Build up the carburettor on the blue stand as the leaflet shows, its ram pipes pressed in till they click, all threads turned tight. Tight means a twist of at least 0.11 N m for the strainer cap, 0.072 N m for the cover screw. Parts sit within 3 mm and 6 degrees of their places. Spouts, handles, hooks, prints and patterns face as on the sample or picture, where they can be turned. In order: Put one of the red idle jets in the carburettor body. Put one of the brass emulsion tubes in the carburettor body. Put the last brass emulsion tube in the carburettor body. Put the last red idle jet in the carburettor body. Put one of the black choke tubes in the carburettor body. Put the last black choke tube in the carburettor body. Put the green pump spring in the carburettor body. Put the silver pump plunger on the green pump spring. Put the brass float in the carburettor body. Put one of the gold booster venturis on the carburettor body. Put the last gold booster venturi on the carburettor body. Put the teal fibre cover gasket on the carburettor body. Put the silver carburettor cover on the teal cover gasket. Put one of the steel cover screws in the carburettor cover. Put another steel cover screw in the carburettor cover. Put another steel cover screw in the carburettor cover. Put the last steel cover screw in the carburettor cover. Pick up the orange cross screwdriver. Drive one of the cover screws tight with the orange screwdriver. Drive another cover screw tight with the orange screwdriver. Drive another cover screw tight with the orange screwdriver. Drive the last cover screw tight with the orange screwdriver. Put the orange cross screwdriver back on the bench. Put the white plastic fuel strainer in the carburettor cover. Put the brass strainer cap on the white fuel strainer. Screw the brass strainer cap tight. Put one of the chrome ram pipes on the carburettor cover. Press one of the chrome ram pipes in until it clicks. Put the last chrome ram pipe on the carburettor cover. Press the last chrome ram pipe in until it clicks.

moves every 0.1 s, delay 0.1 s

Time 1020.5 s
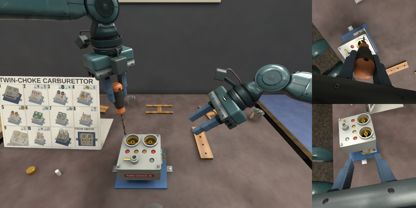C537 R529579329429570499499500600043e625539279 L474560338500600500556500583031e413500294 E500537

L500507500
L500505499
hold
L500504500
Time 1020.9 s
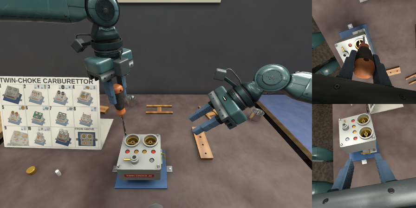C537 R529579329429570500499500600043e625539279 L474561338500600501551499586031e413500294 E500537

hold
L500504500499505500500
L500504500499525500500e498505503
L500504500499547500500e496510505
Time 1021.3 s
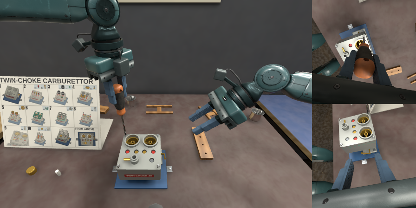C537 R529579329429570500499500600043e625539279 L474561338500600500564500577031e413501294 E500537

L500504500500558500500e494514507
L500504500499560500500e495514507
L500504501499560500500e496514507
L500504501499560500500e496514506
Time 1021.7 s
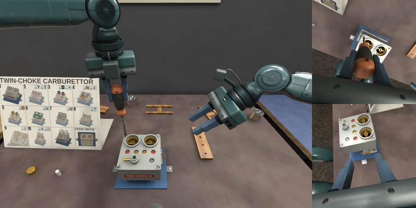C537 R529579329429570500499500600043e625540279 L474561338500600500600500500031e412506297 E500537

L500504500500560500500e496513505
L500504500500559500500e497513505
L500504500500560500500e497513505
L500504500500560500500e497512505
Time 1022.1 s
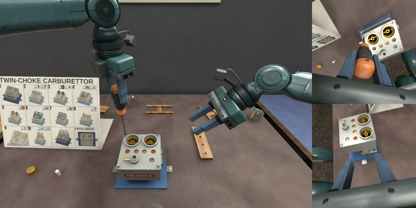C537 R529579329429570500499500600043e625539279 L474561338500600500562500421031e410511299 E500537

L500504500500560500500e498511505
L500504500500559500500e498511504
L500504500500560500500e498512504
L499504500500560500500e498512504
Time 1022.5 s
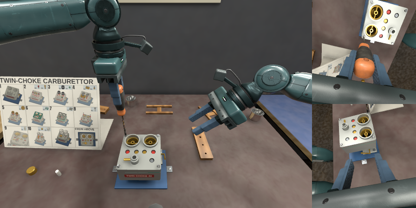C537 R529579329429570500499500600043e625540279 L474561338500600500478500403031e410515301 E500537

L499504500500560499500e497511503
L499504500500560499500e498510503
L500504500500561500500e499510503
L500504500500560500500e499510503
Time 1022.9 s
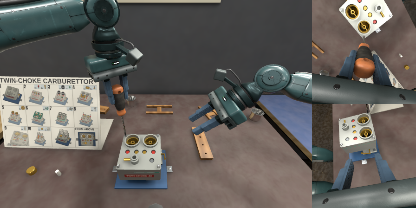C537 R529579329429570500499500600043e625540279 L474561338500600500410500457031e410519302 E500537

L499504500500560500500e498511503
L499504500500558499500e498511503
L499504501499547499500e497508501
L499503501499535500500
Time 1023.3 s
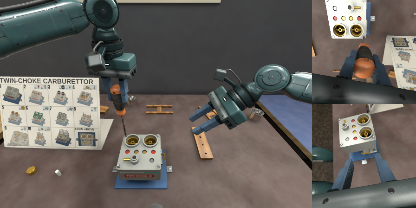C537 R529579329429570500499500600043e625540279 L474561338500600500407500536031e409522303 E500537

L500500500500520500500
L500497500500503500500
L500496500500477499500
L501497500500453500500e500493498
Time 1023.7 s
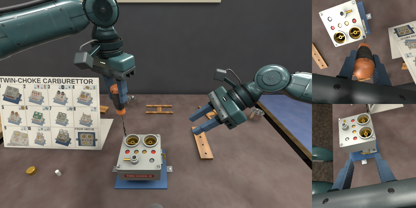C537 R529579329429570499499500600043e625540279 L474560338500600500407500537031e409522303 E500537

L500499500500444500500
L501499500500442500500e500491497
L501500500500442500500
L501500500500441500500e502490497
